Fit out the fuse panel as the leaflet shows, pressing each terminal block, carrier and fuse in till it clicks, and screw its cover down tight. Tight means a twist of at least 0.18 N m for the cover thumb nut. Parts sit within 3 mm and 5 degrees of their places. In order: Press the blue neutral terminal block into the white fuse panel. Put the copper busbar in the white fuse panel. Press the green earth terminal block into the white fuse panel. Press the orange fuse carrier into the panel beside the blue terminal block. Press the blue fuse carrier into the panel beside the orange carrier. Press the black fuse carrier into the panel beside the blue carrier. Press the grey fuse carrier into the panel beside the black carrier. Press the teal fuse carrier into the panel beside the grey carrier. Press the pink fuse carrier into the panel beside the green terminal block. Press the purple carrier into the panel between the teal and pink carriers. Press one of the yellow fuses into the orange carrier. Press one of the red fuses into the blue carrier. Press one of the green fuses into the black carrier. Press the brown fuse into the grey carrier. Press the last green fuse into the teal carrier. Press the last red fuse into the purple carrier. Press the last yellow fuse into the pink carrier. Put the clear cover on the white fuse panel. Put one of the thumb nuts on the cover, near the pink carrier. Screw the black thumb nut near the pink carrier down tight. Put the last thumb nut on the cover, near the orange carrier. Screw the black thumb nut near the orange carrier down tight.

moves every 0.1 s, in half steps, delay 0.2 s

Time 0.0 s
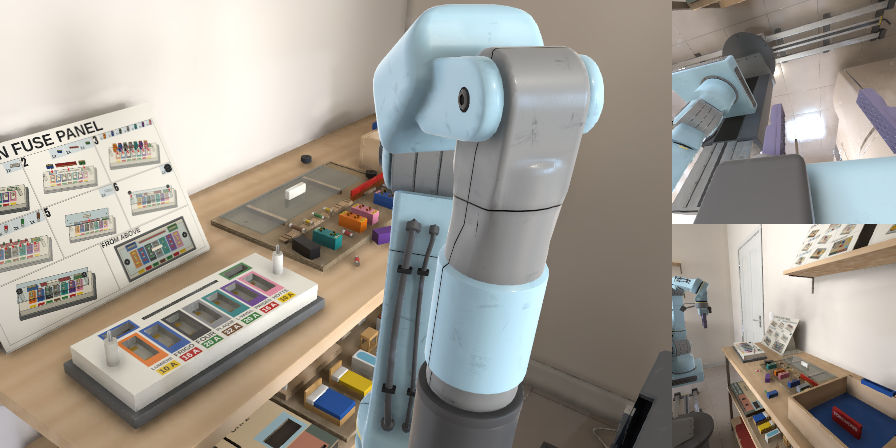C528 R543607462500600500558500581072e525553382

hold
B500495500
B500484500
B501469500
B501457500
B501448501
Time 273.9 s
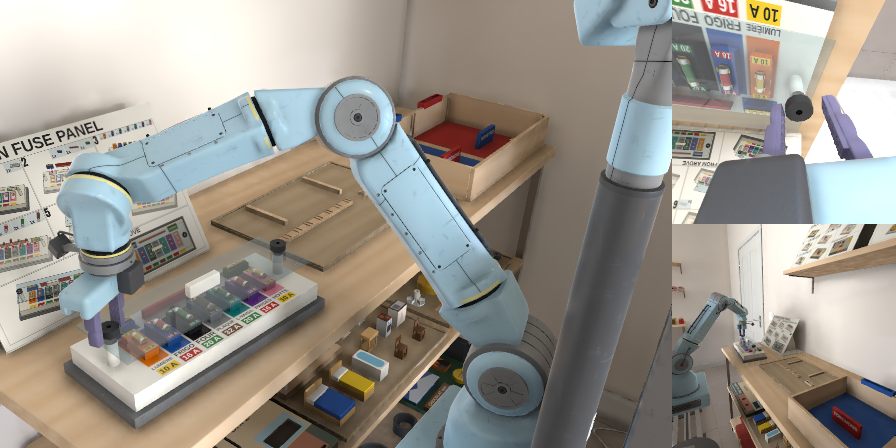C528 R431648439500600501471501404035e508574456

hold
hold
hold
hold
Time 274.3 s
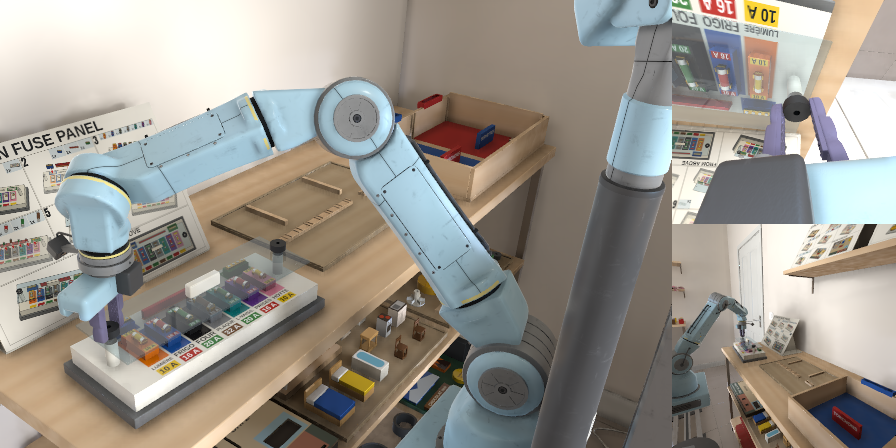C528 R431648439500600501471501404025e508574456

R505500497500544500500
R507500496499588502500
R508500492499604502500
R507500491500602500500
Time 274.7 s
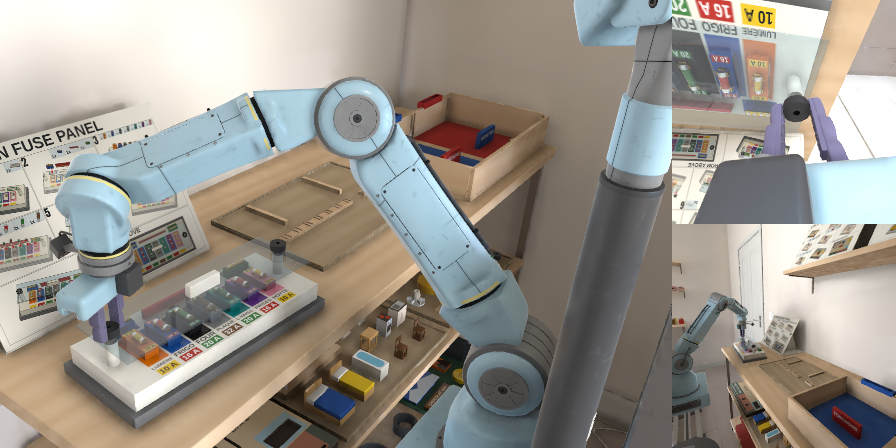C528 R431648439500600501449501414025e508573454

R505500489500602500500
R503500488499604502500
R501500488499604502500
R499500487500604500500
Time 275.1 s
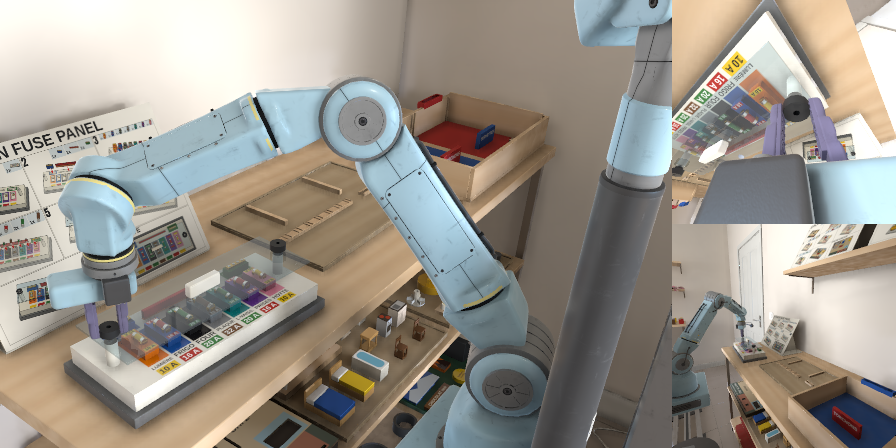C528 R433648437501600500403501475025e510571449

R497500489500604500500
R494500490500604500500
R493500490500604500500
R491500493500604500500
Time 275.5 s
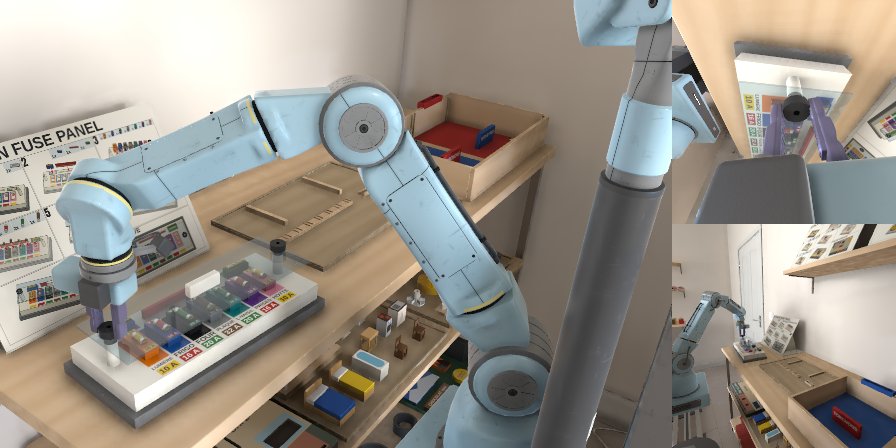C528 R432648434501600500414501552025e509571443

R490500493500610500500
R488500497500608500500
R488500499500610500500
R487500501500608500500
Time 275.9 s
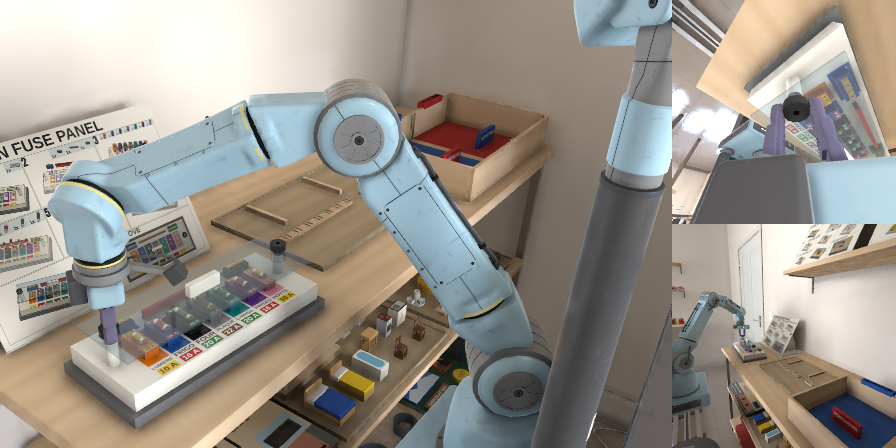C528 R430648433500600500479500598025e508572437

R489500503500608500500e492508469
R490500506500610500500
R492500508500612500500
R493502510500612500500
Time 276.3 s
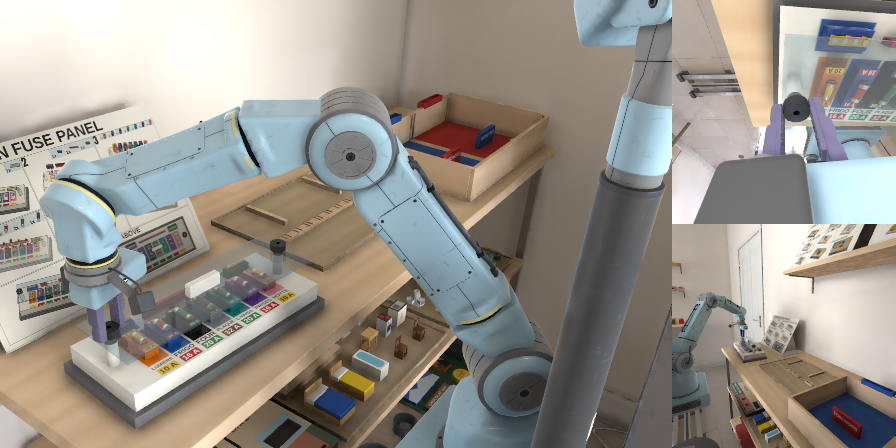C528 R428648433500600500558500581025e506573431

R495502511500614500500
R497502512500616500500
R501502513500616500500
R503502511500614500500
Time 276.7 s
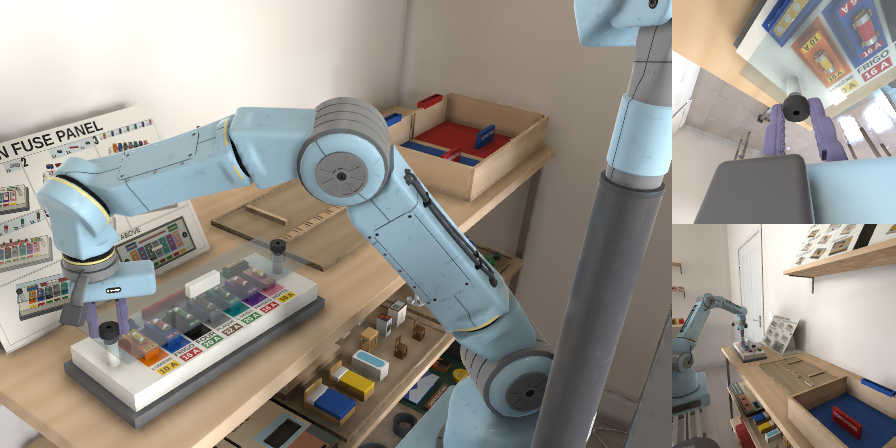C528 R427648436500600500600500509025e505575425

R505502512498612499500
R507502510498616499500
R510502507500614500500
R511502505500616500500e499512458
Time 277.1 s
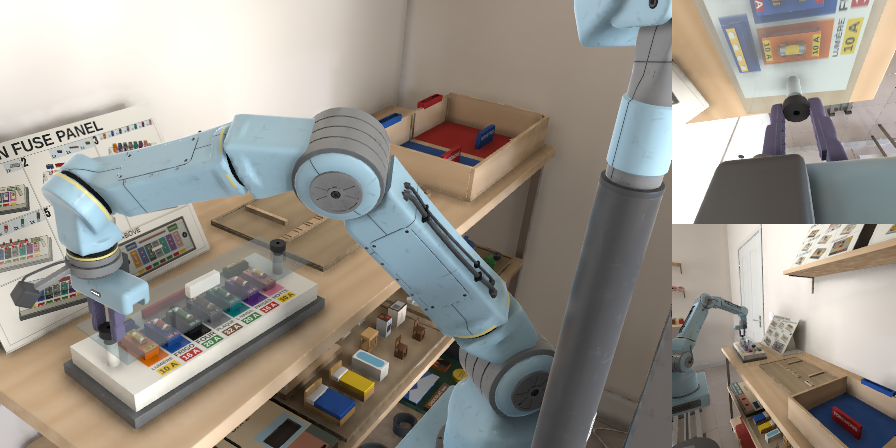C528 R427648438500600500571500430025e505576420

R512502503498614499500e498514456
R513502499498614499500
R511502497498612499500
R509502496500582500500
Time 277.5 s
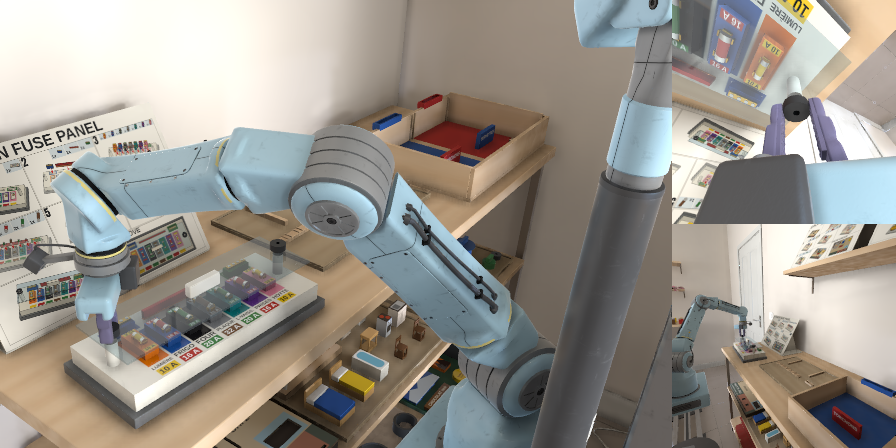C528 R430648439500600500492500400025e505579410

R502502499500534500500
hold
R500502500
R500502500500498500513
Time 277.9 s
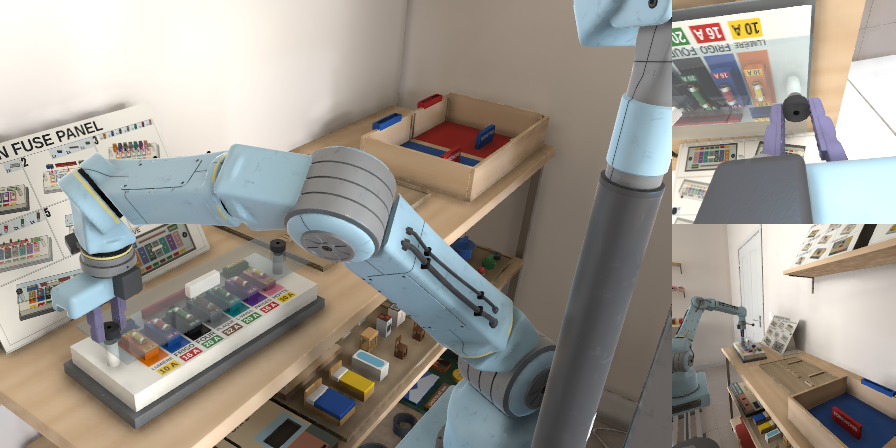C528 R431648439500600500447500415025e505580406

hold
hold
hold
hold
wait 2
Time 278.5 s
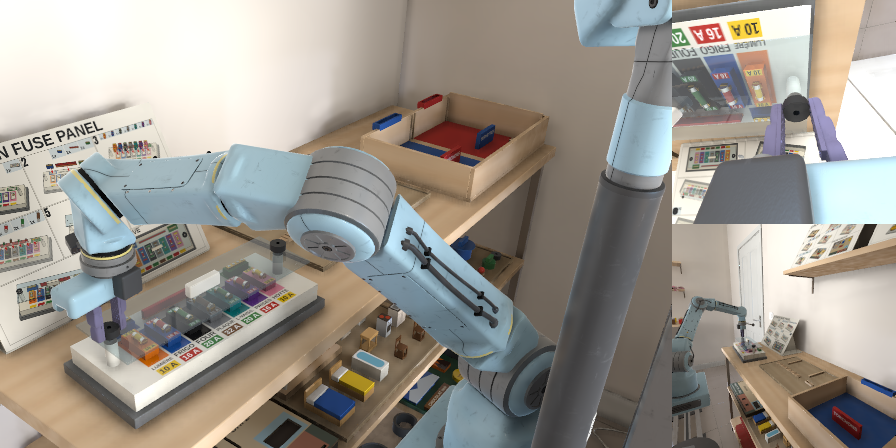C528 R431648439500600500447500415029e505580406

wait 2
R501500502
R503502505
R498500508500466500500
R490500507500418500500
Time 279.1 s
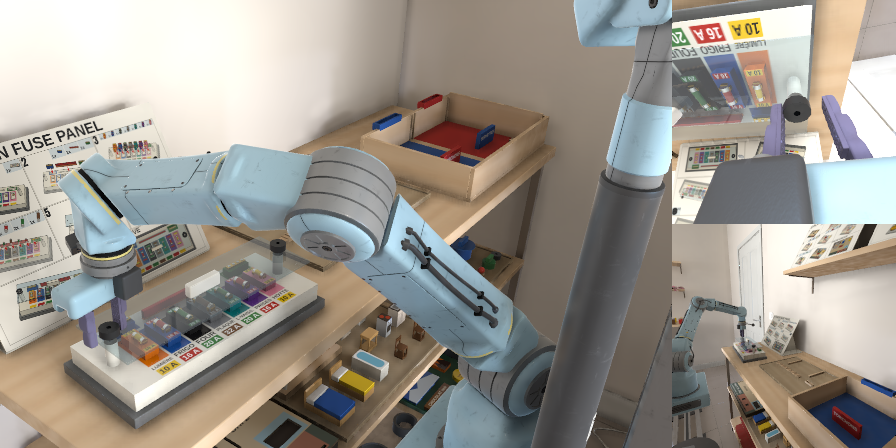C528 R432648439500600500448500415038e505580406

R486498506500392500500
R483498501500388500500
R485500496500388500500
R485500494500386500500
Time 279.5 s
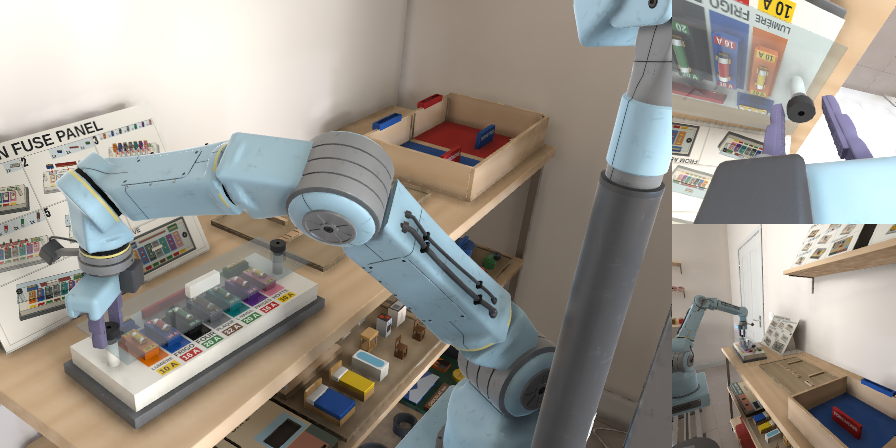C528 R430649440500600500497501400038e505578413

R486498490500386500500
R487500486500386500500
R492500485500388500500
R496500484500386500500
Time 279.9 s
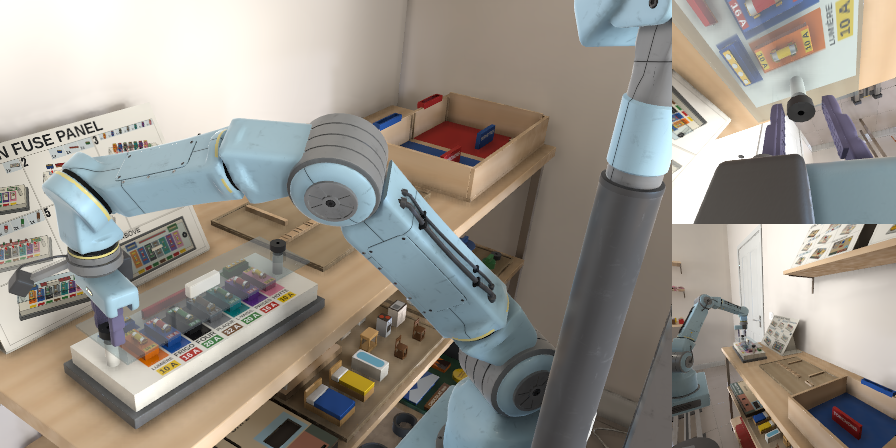C528 R426649439500600500581500441038e504576422

R499500483500388500500
R503500482500388500500
R506500485500386500500
R510500488500388500500
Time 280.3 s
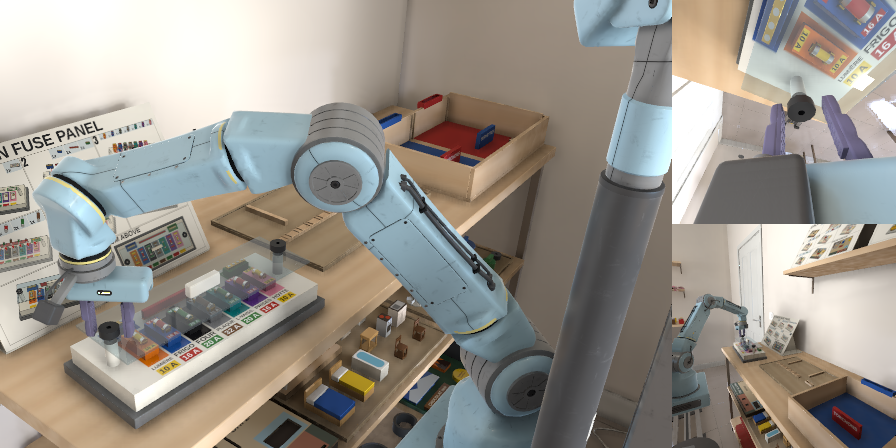C528 R425649435500600500597500525038e505575428

R512500489500388500500
R515500490500384500500
R516500494500390500500
R517500499500388500500
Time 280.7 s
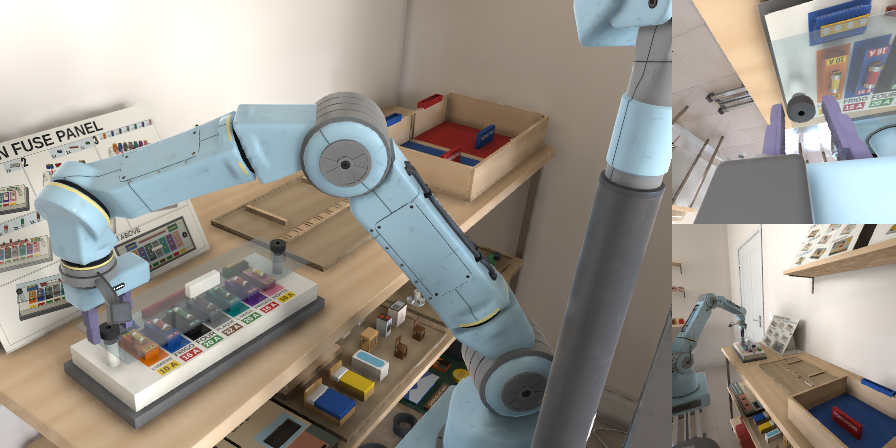C528 R428649432500600500545500589038e507573433

R516500502500390500500
R515500504500392500500
R514498508502392501500
R511500512502396501500
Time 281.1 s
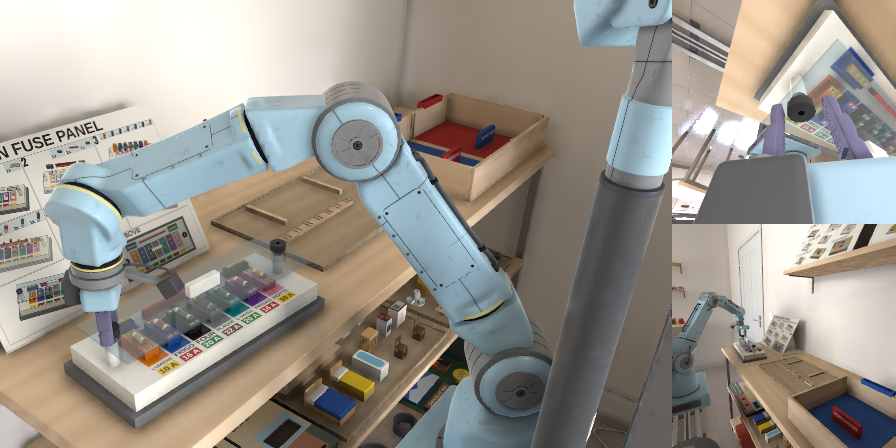C528 R431649432500600499462501593038e509571440

R509500513500396500500
R506502514500396500500
R504500514500398500500
R502500515501396498500
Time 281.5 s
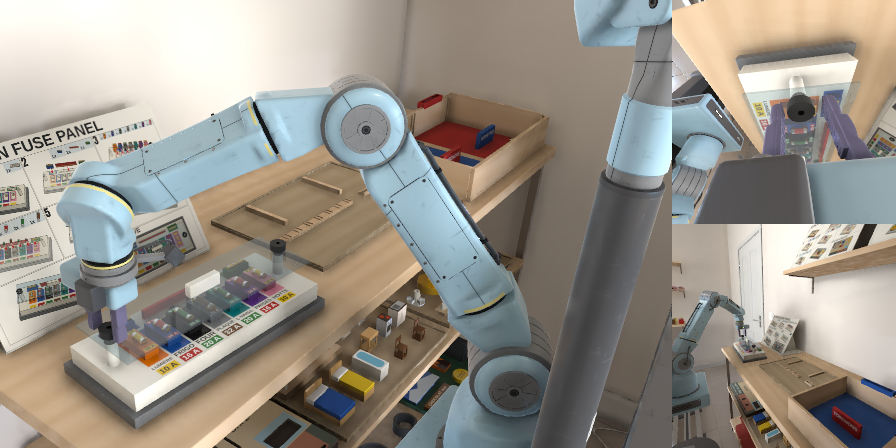C528 R434648434500600500407500537038e511570446

R498500516501396498500
R494500515500398500500
R492500512500398500500
R490500512500396500500
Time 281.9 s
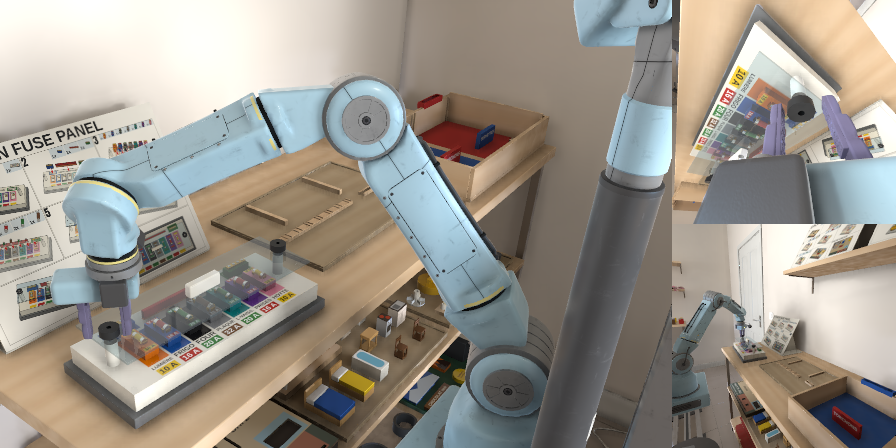C528 R434648438501600500408501460038e510571452

R487500509500396500500
R488500505500418500500
R492502498501460498500
R498500493500490500462
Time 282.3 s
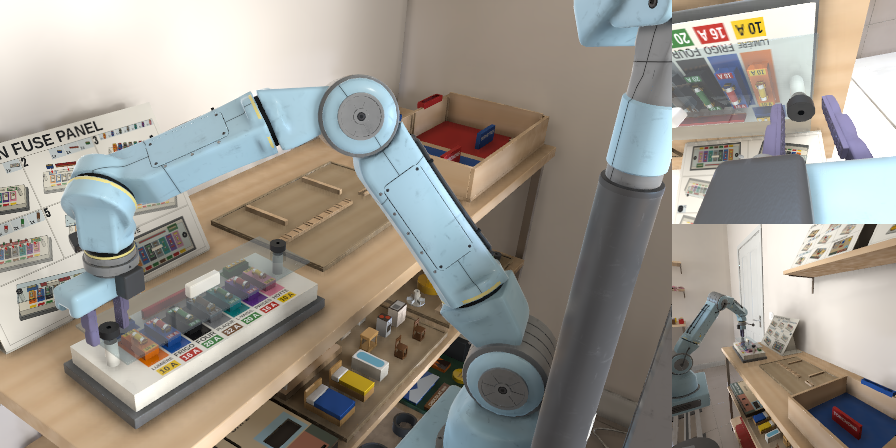C528 R431648440500600500461500408038e508574458

hold
hold
hold
hold
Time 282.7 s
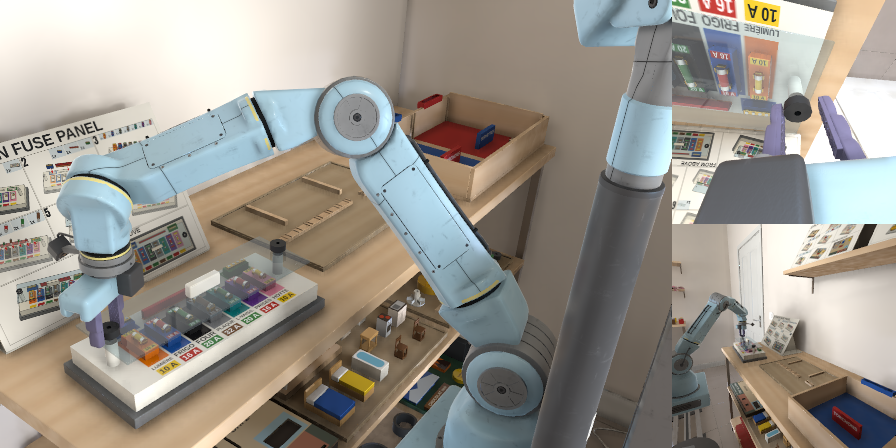C528 R431648439500600501471500404030e508574457

hold
hold
hold
R505500497500544500500
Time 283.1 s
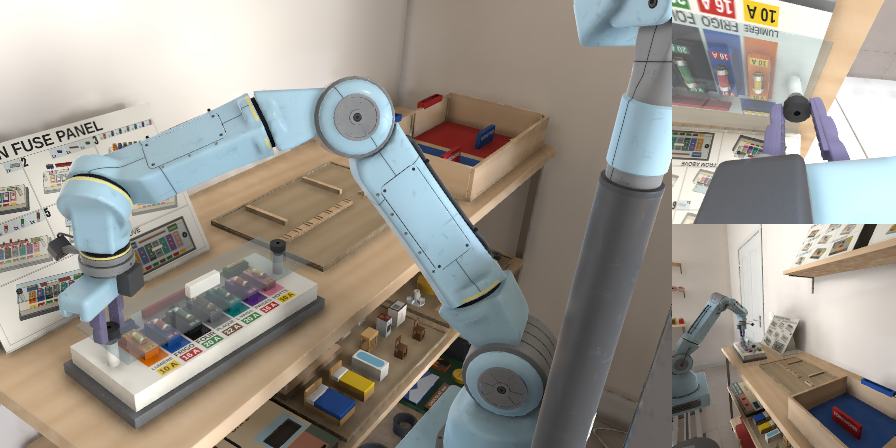C528 R431648439500600500471500404026e508574457

R508500494498588499500
R508500492498604499500
R507500491500604500500
R505500489500604500500
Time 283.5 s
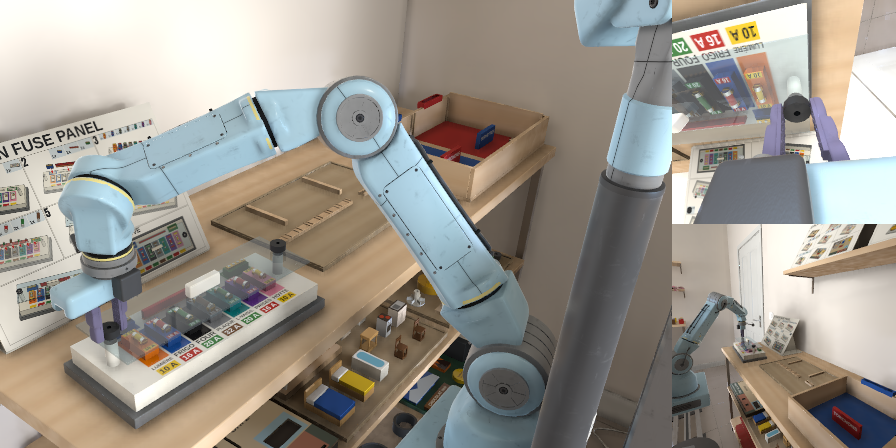C528 R432649438500600500427500432026e509573454

R503500488499604502500
R501500488499604502500e503492466
R499500489499606502500
R497500489499604502500
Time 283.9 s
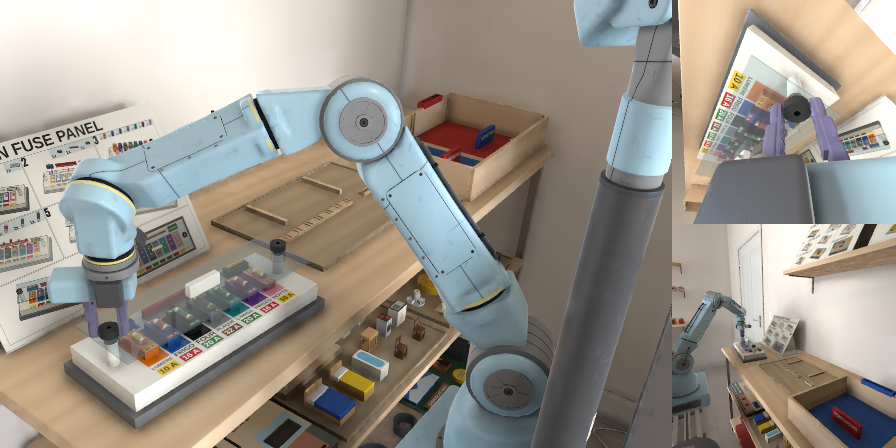C528 R433649436501600500400501495026e510571449

R494500490499606502500
R492500492500604500500
R490500493500606500500
R489500495500608500500
